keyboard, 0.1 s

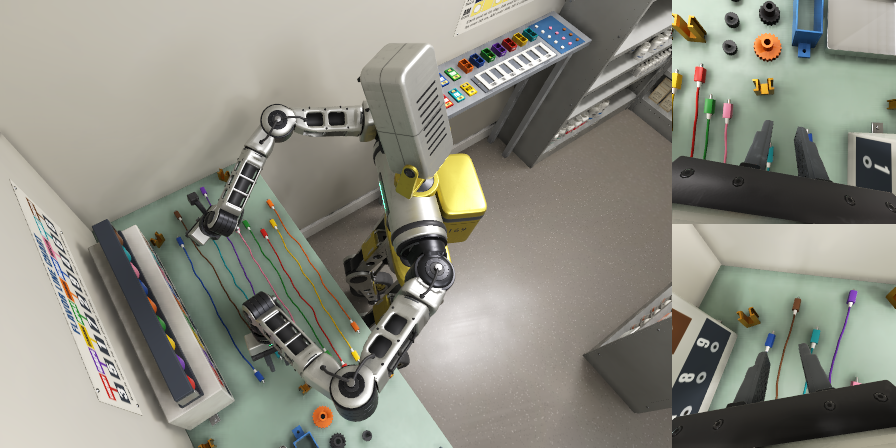R -351 1171 620, -55 77 33, 50 -1 86, 37. L -86 1172 241, 18 91 -38, -91 0 -41, 28. Base. Camera 1277, 4 88 48, 100 -5 0

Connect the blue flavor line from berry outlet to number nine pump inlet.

R> a12 f9 s2 q2 L> a18 f4 s1 e1
